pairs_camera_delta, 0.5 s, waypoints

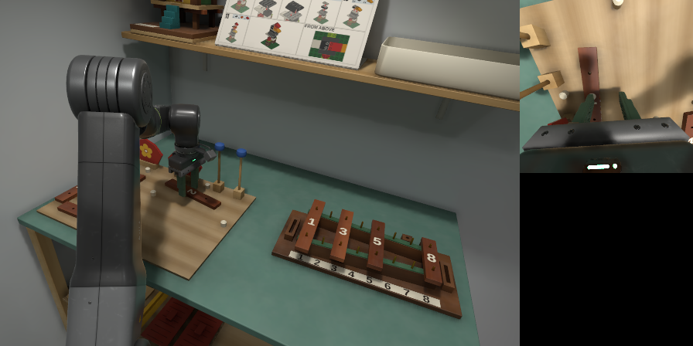R -217 46 954, -9 86 51, -49 41 -77, 46. Base. Camera 606, 9 -85 -51

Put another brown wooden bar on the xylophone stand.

position x=+3 y=-8 z=+37 rotation rx=-0.1 ry=+2.9 rz=+1.9 | base forward=+0 left=+0 turn_left=+0.0
